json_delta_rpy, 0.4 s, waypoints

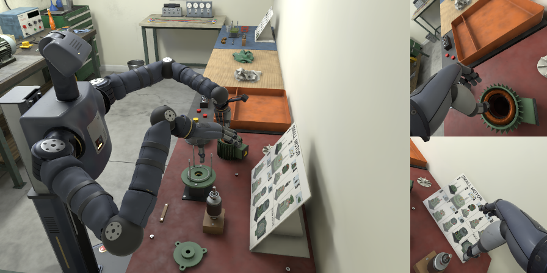R 540 -130 310, 34 6 -94, 87 35 34, 96, tips 15 -12 123, 21 106 124, 4 106 125, -13 107 122, -28 104 102. L 596 317 129, 10 -9 -99, -7 -99 9, 48, tips 15 -15 124, 21 -79 126, 4 -78 125, -13 -79 122, -28 -81 109. Base. Camera 513 -932 873, -1 84 -54, 100 1 -1

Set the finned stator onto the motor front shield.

{"right": {"position": {"x": 0.6, "y": 0.7, "z": 0.6}, "rotation": {"roll": 0.6, "pitch": 0.5, "yaw": -0.3}}, "left": {"position": {"x": 6.7, "y": 3.4, "z": -50.2}, "rotation": {"roll": -10.4, "pitch": 6.5, "yaw": -2.5}, "thumb": {"thumb_x": 0.1, "thumb_y": 0.1, "thumb_z": 0.0}, "index": {"index_x": 0.1, "index_y": 0.4, "index_z": -0.1}, "middle": {"middle_x": 0.0, "middle_y": 0.2, "middle_z": 0.0}, "ring": {"ring_x": 0.0, "ring_y": -0.3, "ring_z": 0.0}, "little": {"little_x": 0.1, "little_y": 0.2, "little_z": 0.0}}}
